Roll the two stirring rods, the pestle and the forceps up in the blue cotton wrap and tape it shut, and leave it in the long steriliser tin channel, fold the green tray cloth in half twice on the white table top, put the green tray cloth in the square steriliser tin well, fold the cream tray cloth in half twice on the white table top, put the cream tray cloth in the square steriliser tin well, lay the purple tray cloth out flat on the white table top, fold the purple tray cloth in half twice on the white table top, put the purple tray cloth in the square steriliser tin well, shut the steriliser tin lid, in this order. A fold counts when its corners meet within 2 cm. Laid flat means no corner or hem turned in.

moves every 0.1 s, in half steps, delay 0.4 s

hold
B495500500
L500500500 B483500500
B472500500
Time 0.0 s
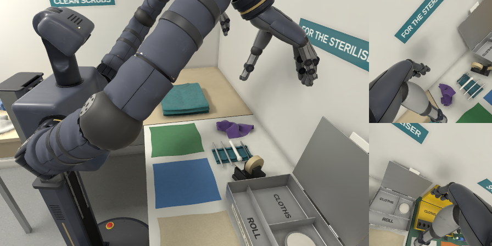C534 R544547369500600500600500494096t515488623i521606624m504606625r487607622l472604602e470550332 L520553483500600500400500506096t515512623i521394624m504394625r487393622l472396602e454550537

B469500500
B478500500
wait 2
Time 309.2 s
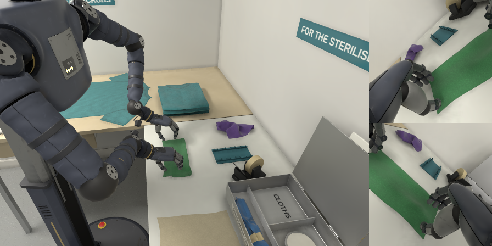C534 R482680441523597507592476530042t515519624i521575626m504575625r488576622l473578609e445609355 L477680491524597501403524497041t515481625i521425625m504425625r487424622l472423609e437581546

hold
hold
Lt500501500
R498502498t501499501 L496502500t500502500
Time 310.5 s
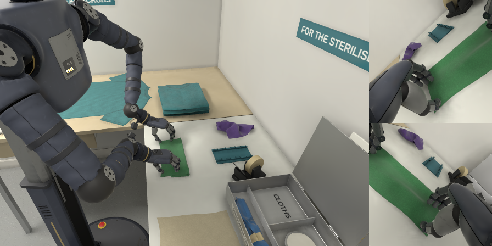C534 R478683441523597507592476530040t515520625i521575626m504575625r488576622l473578609e443610355 L472683491524597501403524497041t515481624i521425625m504425625r487424622l472423609e436583545

R483502496 L479502496e502504496
R485502495 L479502496t501502501
R490502497 L485500495
hold
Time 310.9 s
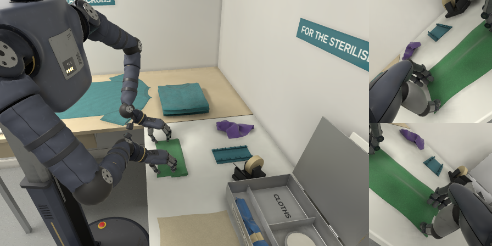C534 R475682440523597507592476530042t515518624i521575626m504575625r488576622l473578609e442611354 L467683490524597501403524497042t514482624i521425625m504425625r487424622l472423609e434584545

hold
hold
R498502500500500502500 L498502500500500502500
R496504500498500504500 L496504500501500506500
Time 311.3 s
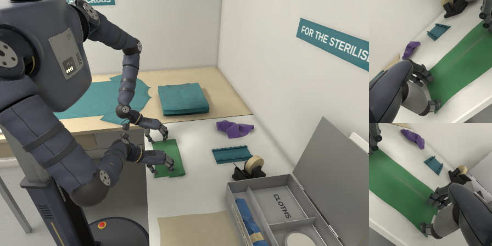C534 R472682440523597507592476530042t515518624i521575626m504575625r488576622l473578609e440611353 L464682489524597501403524497042t515482625i521425625m504425625r487424622l472423609e434585545

R496504498497500506500 L496504498501500506500
R494504499497500506500 L496504498501500506500
R496504498499500506500 L496504498499500508500t500503500
R496504500499500506500 L496504500499500508500
R498504500497500506500t500497500e510496503 L498504500501500506500
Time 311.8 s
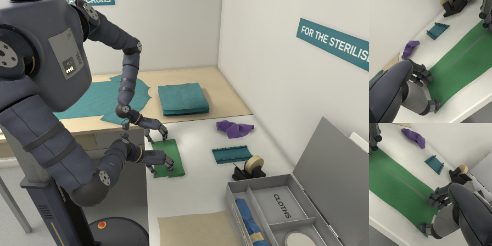C534 R472683440522597507593477530042t515518624i521575626m504575625r488576622l473578609e440611353 L463683489522598501402522497041t515481625i521425625m504425625r487424622l472423609e434585545

R498504500497500506500 L500504500501500506500t500504500
R500506500497500506500 L500504500499500506500
R500506500499500506500 L500504500501500506500
R500504500499500506500 L500506500501500508500
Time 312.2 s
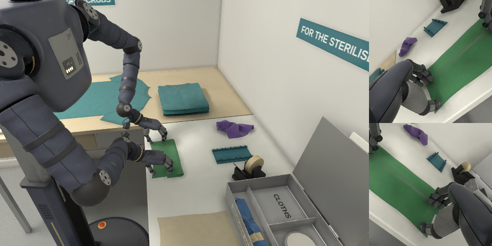C534 R471683439517598505594483530042t515518624i521575626m504575625r488576622l473578609e441611353 L462683489516599500401516496041t515481624i521425625m504425625r487424622l472423609e434584545

R500506498497500506500t500498501 L502506500501502508500
R502506500497500506500 L502504502501500506500
R502506500497500506500 L502506502499500506500
R502506500497500506500 L502506500499500508500
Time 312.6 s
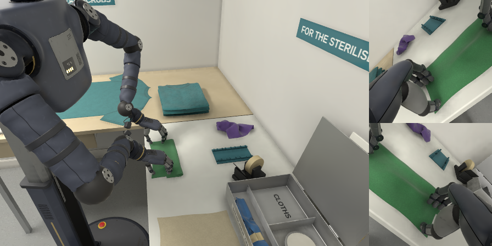C534 R470683440512599503594488531042t515518624i521575626m504575625r488576622l473578609e443610354 L462683489512599501401512496042t515482624i521425625m504425625r487424622l472423609e435583546

R502506500497500506500 L500506500501500508500
R500508500499500506500 L500506500501500506500t500503501
R500508500499500506500 L500506500501500506500
Rt500498500
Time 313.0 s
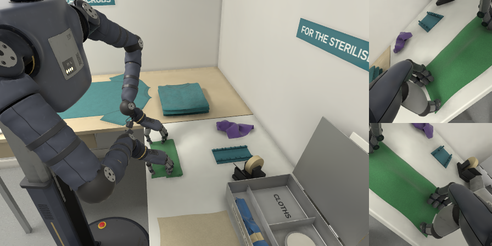C534 R470684439506600501595493531042t515518625i521575626m504575625r488576622l473578609e444610354 L462684489506600501400506497042t515482624i521425625m504425625r487424622l472423609e436582546

hold
Rm501500501 Lt500498500
Li501499500
Rt500504500i500496500m500497501r500495500l500495500 Lt500494499i500504500m500503500r500504500l500504500
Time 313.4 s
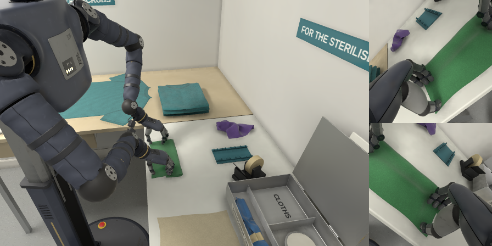C534 R470684440501600500595499531042t515518625i521575625m504575625r488576622l473578609e445609355 L462684489501600501400501497044t515484625i521425625m504425625r487424622l472423609e436581546

Rt500512500i500488500m500489500r500488500l500487500 Lt500486499i500512500m500511500r500512500l500512500
Rt500512500i500488500m500488500r500488500 L500508500r500512500
Rt500502500i500498500m500499500r500495500l500495500 Lt500495500i500505500m500504501r500504500l501504500
Rt501507499i500496499m500499500r500495500l500496500 Lt500496499i500502499m500499500r500504500l501503500
Rt501511497i500494498m500498499r500495500l500496500 L496508502t501492498i500504499m500501500r500504500l500503500
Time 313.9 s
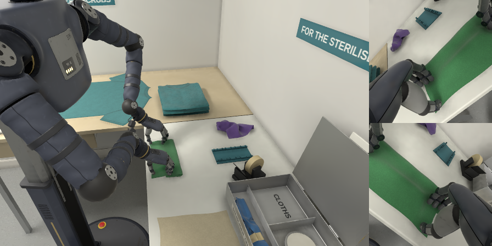C534 R470684440502600500595499531042t515518625i521575625m504575625r488575622l473577609e445609355 L462684489501600501400501497042t515482625i521425625m504425625r487425622l472423609e437581546

Rt501512497m500496499 Lt501490498i500505499r500504500l500504500
Lm500502500
R500506498l500499500 Li500504499m500501500r500501500l500502500
Ri499498500m500499501r500499500 Lt500498499m500501500r500502500l500502500
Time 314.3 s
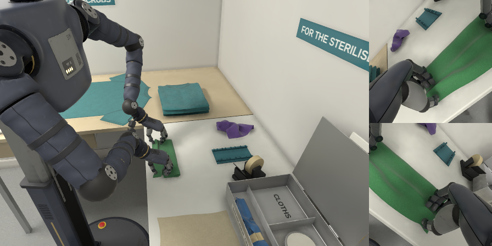C534 R470684440502600500595499531024t515527624i521566625m504566625r488565622l472566609e445609355 L462684488502600501400502497023t515472624i521434625m504434625r487435622l473433609e437581546

Rl500499500 Li500503500
Rt500501500 Lt500499500m500501501
Ri500498500m500499500r500499500l500498500
Rt500501500 L498508502t500499500i500502500r500501500l500501500
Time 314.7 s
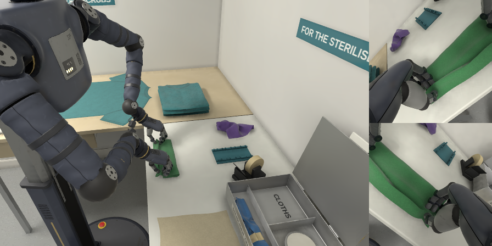C534 R471685440502600500595499531008t516539622i521560624m504562624r488560622l472562609e445609355 L462684489501600501400501497010t516462622i521438624m504436624r487439622l472437609e437581546

R498508498r500498500 Lt500498500i500503500m500501501r500502500l500502500
Rt500499501l500499500 Li500502500
Rt500498501i500501500m500500501 Lt499500500
Rt500497501i500501501 Lt499502501r500502500l500502500
Rt500497501 Lt499503502i500500501
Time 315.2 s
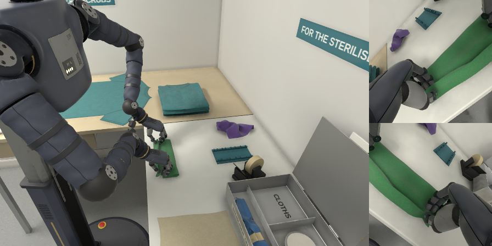C534 R471684440502600500595498531005t516540622i521558624m504561624r488558622l472560609e445609355 L462684489501600501400501497006t516461622i521441624m504439624r487441622l472439609e437581546

Rt500497501i500502501 Lt499504502i500499501
Rt500497501r500499500l500499500 Lr500501500l500501500
Lt500501500i500500501m500500501r500502500l500502500
hold
Rt500498501 Lt500499500i500501500
Rt499494501i500506501m500504501r500505500l499505501 Lt501494498i500503499m500501500
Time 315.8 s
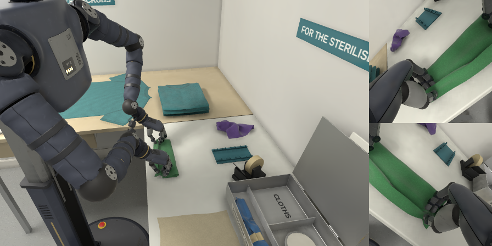C534 R471684440502600500595498531008t516536623i521558624m504560624r488557622l472559609e445609355 L462684489501600501400501497007t515463624i521442625m504440624r487444622l472442609e437581546

Rt499488501i500512501m500510501r500509500l499513501 Lt501493498i500503499m500502500
Rt500484501i500516501m500514501r500519500l500517500 Lr500501500
Rt500485501i500515501m500513501r500515500
Rt500487500i500512500m500511501r500510500l501508499 Ll500501500
Rt500490500i501509500m500507501r500504500 Li500503499
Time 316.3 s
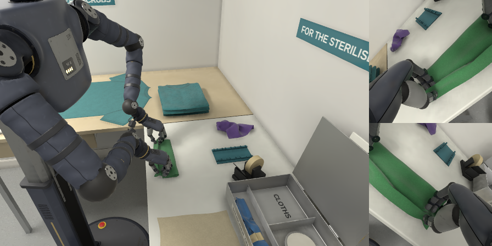C534 R470684440502600500595498531012t515534624i521560624m504562624r488558622l472561610e445609355 L462684489501600501400501497004t516461623i521443625m504442624r487446622l472444609e437581546

Rt500492500i501507500m499506501l500502500
hold
R500508498i500504501
Rt500502501i500501501m500502501r500497500l500497500
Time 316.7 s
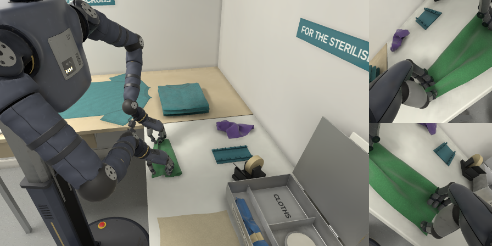C534 R470684440502600500595499531041t515519624i521575625m504575625r488575622l472576609e445609355 L462684489501600501400501497002t516460623i521444625m504443624r487447622l472444609e437581546

Rt501508499i500497500m500499500
R502506498t501509499i500496500
Rt501508499m500498500r500498500 L498506502
Ri500496500r500498500l500498500
Rm500499501r500498500
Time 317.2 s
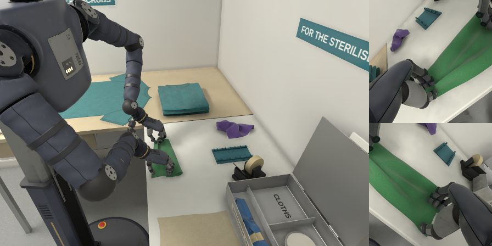C534 R470684440502600500595498531044t515518624i521578625m504577625r488575622l472576609e445609355 L462684489501600501400501497002t516460623i521444624m504443624r487447622l472445609e437581546

Rt499499501i500498500m500499501r500498500l500497500
Rr500498500
Rm500499500r500498500l500498500 L498506500
R498506498t500499500m500499500r500498500l500498500
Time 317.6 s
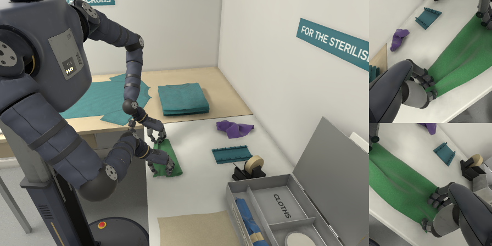C534 R471684440502600500595498531033t516527623i521574625m504574624r488571622l472574609e445609355 L462684489501600501400501497002t516460623i521444624m504443624r487447622l472445609e437581546

Rr500498500
Rt500498500 L498504500
R498502498 L496498500
R498500498 L498492500
R500498498 L500488502t500496499
R500496498 L500484500498500500500
R500494500 L498482500m500501500e503486506
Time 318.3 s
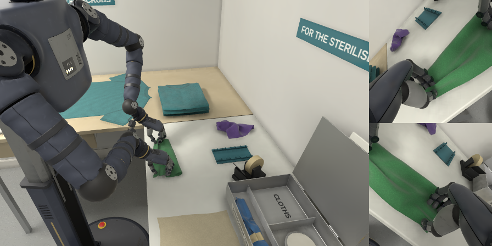C534 R471684440502600500595498531033t515525624i521574625m504573625r488568622l472570609e445609355 L462684489501600501400501497002t516460623i521444624m504443624r487447622l472445609e437581546

R500494500t500494500i500502500m500503500r500508500l500508500 L500482500
R500494500 L500484498r500501500
R500494500 L498486500l500501500
hold
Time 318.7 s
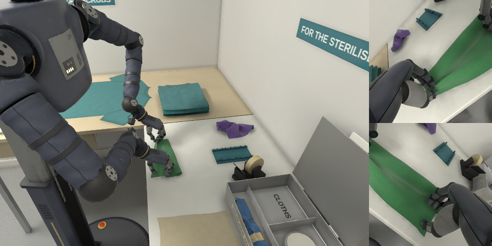C534 R470684439501600499595499531033t515524624i521573625m504573625r488568622l472570609e445609355 L461681489500600500400500497001t516460623i521444624m504442625r487447622l472445609e436579547

hold
hold
hold
R490500499500500502500
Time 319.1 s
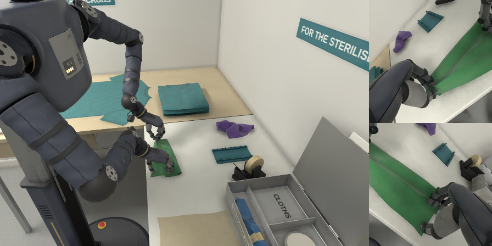C534 R470682439501600500595499531041t515519624i521575625m504576625r488575622l472578609e445609354 L461678489500600500400500497001t516460623i521444624m504443625r487447622l472445609e436577549

R478498498500500504500e500500498
R474498497500500504500
R474500497498500504500
R476504498
R482508500498500502500
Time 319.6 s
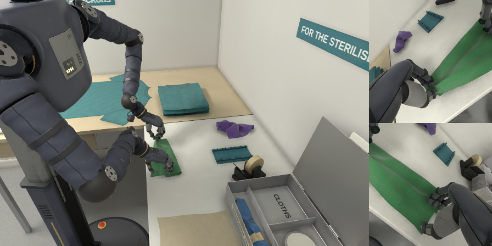C534 R469682439500600500595500531042t515519624i521575625m504576625r488576622l472578609e445609354 L461678489500600500400500497001t516460623i521444624m504443625r487448622l472446609e436577549

R490510499
R498510500
R500508500
hold
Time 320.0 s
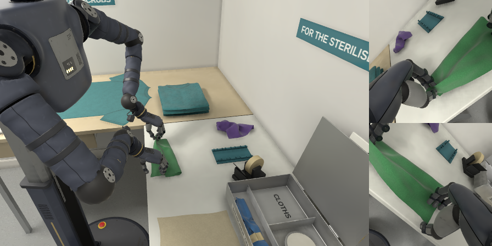C534 R463682439498600499595503531042t515519624i521575625m504576625r488576622l472578609e444610354 L461678489500600500400500497001t516460623i521444624m504443625r487448622l472446609e436577549

Rm500500501
hold
hold
R490502497 L492500499
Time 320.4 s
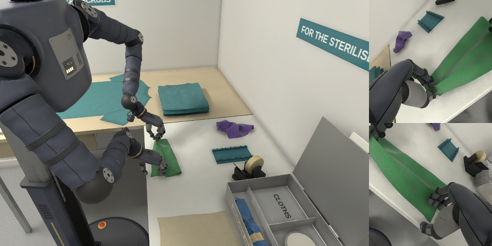C534 R462684439497600499595503531041t515519624i521575625m504575625r488576622l472578609e443611354 L461678489500600500400500497001t516460623i521444624m504443625r487448622l472446609e436577549

R481502496 L484500498
R475502495 L478500498
R473502495e493502495 L478500498
R475502495502500498500e493502495 L482498498500500498500
R481504496502500496500 L484500498500500496500
R486504497503500494500 L488500497499500494500
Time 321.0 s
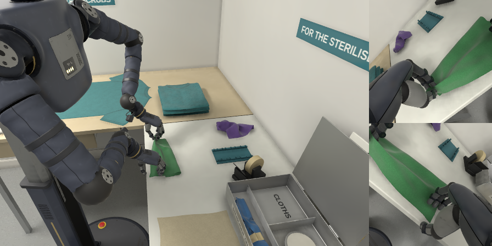C534 R461684438498600499595503531042t515519624i521575625m504575625r488576622l472578609e442611354 L460678489500600500400500497001t516460623i521444624m504443625r487448622l472446609e435577549

R488504497503500492500 L492500499499500494500
R490504497503500492500 L494500499501500494500
R492504497503500492500 L494500499501500492500
R492504497503500490500 L494500499499500492500
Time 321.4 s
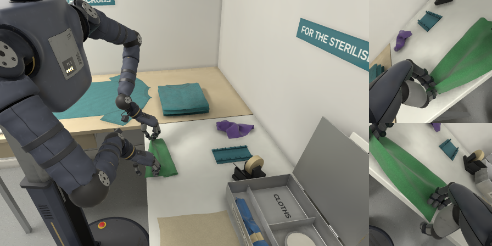C534 R456684438500600499595501531042t515519624i521575625m504576625r488576622l472578609e440612353 L455678488502600500400502497001t516460623i521444624m504443625r487448622l472446609e434578549

R490506497503500490500 L494500499499500494500
R490506499503500492500 L494500501501500492500
R492504497503500492500m500499500 L494500501501500492500
R492504497503500490500 L494502499501500494500
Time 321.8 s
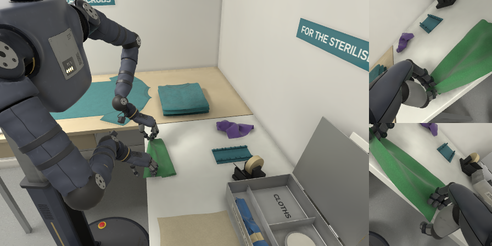C534 R454685437506600502595493531042t515519624i521575625m504576625r488576622l472578609e437613352 L454678488507600500400507497001t516459623i521444624m504443625r487448622l472446609e432580548

R492506497503500490500 L494500499499500494500
R494506499505500489500 L494500499499500492500
R496506498505500489500 L494500501501500490500
R496506498505500487500 L496500498501500490500
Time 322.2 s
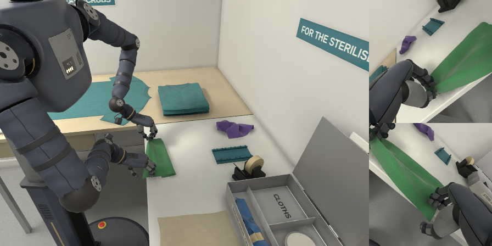C534 R452685437514599504594485531042t515519624i521575625m504576625r488576622l472578609e434614351 L453678488513599501401513497001t516459623i521444624m504443625r487448622l472446609e431581548

R496506498505500485500m500498500 L498500500501500490500
R498506498505500485500e493504509 L498502500501500488500
R500506500505500485500 L500500500501500488500
R500506500505500485500 L500500498501500490500e503512492
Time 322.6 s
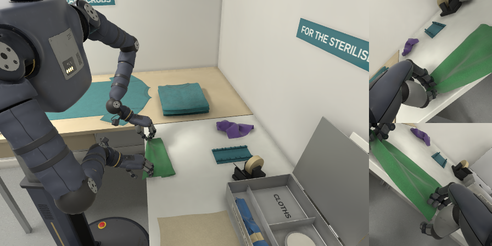C534 R451686437523597507592476530042t515519624i521575625m504576625r488576622l472578609e431616351 L452678488519598501402519497001t516459623i521444624m504443625r487448622l472446609e430583547

R498506500507500485500 L498502498499500490500
R500506500507500485500 L498502500499500488500
R500506500505500485500 L498500500501500488500
R498508500505500485500 L498500500501500490500
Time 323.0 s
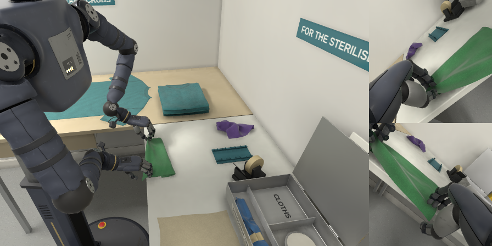C534 R451687437534594510589465529041t515519624i521575625m504575625r488576622l472578609e429617352 L452678488527596501404527497001t516459623i521444624m504443625r487448622l472446609e429586546

R500506500507500485500 L498500500501500490500
R500506500505500487500 L500500500501500490500
R500504500503500490500 L500500500501500492500
L500502500
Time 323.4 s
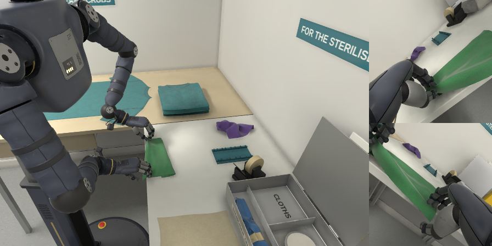C534 R451688437544588514584453528041t515519624i521575625m504575625r488576622l472578609e427618354 L452678488535593501407535497001t516459623i521444624m504443625r487448622l472446609e428589544

hold
hold
Rm500500499
hold
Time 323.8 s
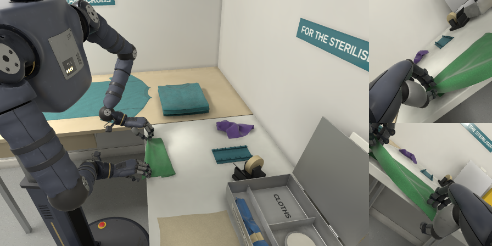C534 R451688437553583517579444526041t515519624i521575625m504575625r488576622l472578609e424619356 L452678488542591501409542498001t516459623i521444624m504443625r487448622l472446609e427591543

R502502500
hold
Rm500500501
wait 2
R500502498
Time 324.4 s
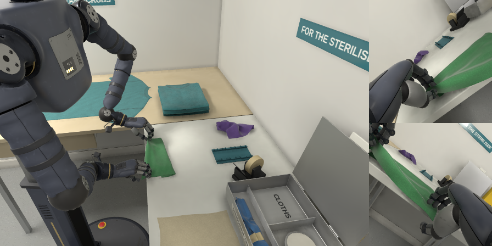C534 R452689437553583517579444526041t515519624i521575625m504575624r488576622l472578609e424619356 L452678488542591501409542498001t516459623i521444624m504443625r487448622l472446609e427591543

R502500498t500507500i500492500m500492500r500491500l500492500
R502500500t500501500i500499500m500499500r500494500l500494500
R504500500502500498500t500506500i500498500m500498500r500495500l500494500
R504500500t500503500i500495500m500494499r500495500l500496500
R504498502i500496500m500494499l500495500
R504498502500500498500t500503501i500495500m500495500
R502498502i500495500m500495500
R502498500t500503500m500495500
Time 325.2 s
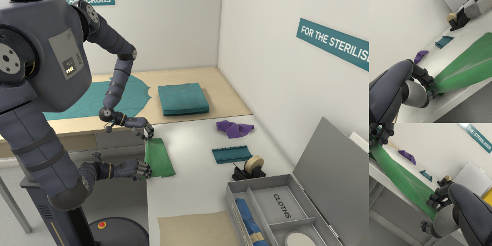C534 R452688437554582518578443526036t515522624i521572625m504574626r488569622l472572609e424619356 L452678488542591501409542498001t516459623i521444624m504443625r487448622l472446609e427591543

R504498500502500498500i500498500m500499500r500497500l500497500
R504498500t500507498i500496499m500498499r500496500l500496500
Rt500502500i500498500m500499500
Rt500505499i500496499m500498499r500497500l500497500
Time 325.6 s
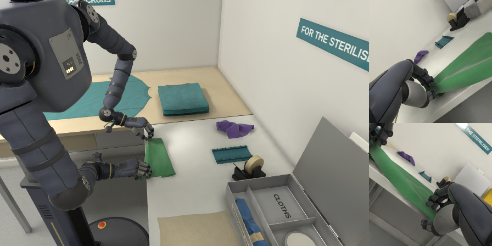C534 R453688437555581518577442526027t515526625i521567626m504569625r488565622l472567609e424619356 L452678488542591501409542498001t516459623i521444624m504443625r487448622l472446609e427591543

R502500500t500505499i500496499m500498500
Rt500506499m500497500l500498500
R500500500t500503499m500498500
Rr500499500l500499500
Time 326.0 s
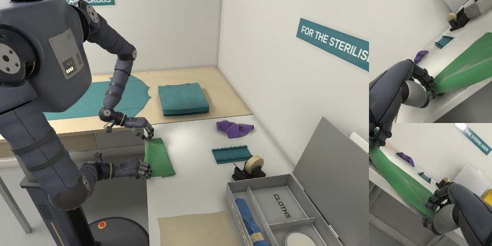C534 R454687437556581518577441525019t516531624i521564625m504566625r488561622l472564609e425619356 L452678488542591501409542498001t516459623i521444624m504443625r487448622l472446609e427591543

Rt500498501r500498500l500499500
Rt500497501i500499500l500499500
Rt500496501i500500501
R498494500l500499500
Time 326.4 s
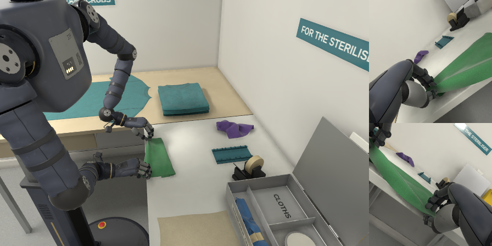C534 R454687437556581518577441525011t516536623i521561625m504564625r488559622l472561609e425619356 L452678488542591501409542498001t516459623i521444624m504443625r487448622l472446609e427591543

R496488498
R496486498
R496488500t499497501i500503500m500501501r500506500l500507500
R498492500
Rr500506500
Rt500499500
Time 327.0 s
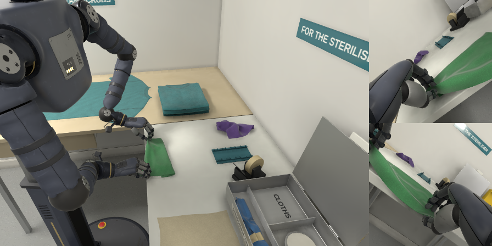C534 R453686437556581518577441525015t516532624i521561626m504563625r488558622l472560609e425619356 L452678488542591501409542498001t516459623i521444624m504443625r487448622l472446609e427591543

hold
hold
hold
hold
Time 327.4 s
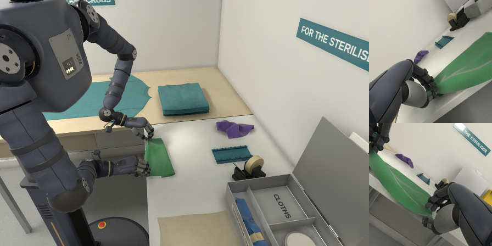C534 R453684437556581518577441525020t515529624i521564626m504564626r488563622l472566609e425619355 L452678488542591501409542498001t516459623i521444624m504443625r487448622l472446609e427591543

R498500500
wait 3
R506498501
R510496503
R513496505
R510496503
R508498501
hold
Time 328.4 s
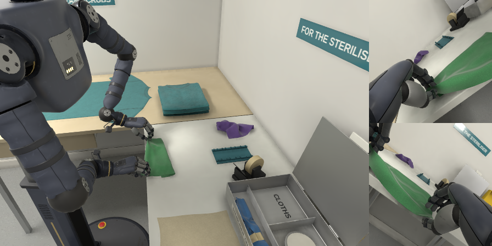C534 R453684437556581518577441525020t515529624i521564626m504564626r488565622l472567609e425619355 L452678488542591501409542498001t516459623i521444624m504443625r487448622l472446609e427591543

hold
hold
Rt500505500i500494500m500494500r500494500l500495500
hold
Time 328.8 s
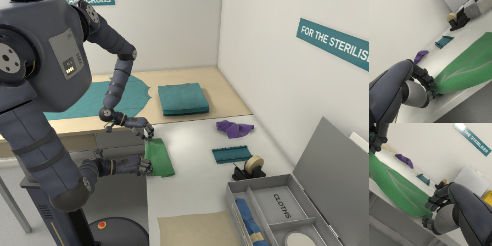C534 R455683438556581518577441525020t515529624i521564626m504564626r488565622l472567609e426619355 L452678488542591501409542498001t516459623i521444624m504443625r487448622l472446609e427591543

Rt500505500i500494500m500494500r500494500l500495500
Rt500505500i500494500m500494499r500494500l500495500
Rt500504500i500494500m500494500r500494500l500495500
Rt500504500i500494500m500494500r500494500l500495500
Rt500505500i500493499m500495500r500494499l500494500
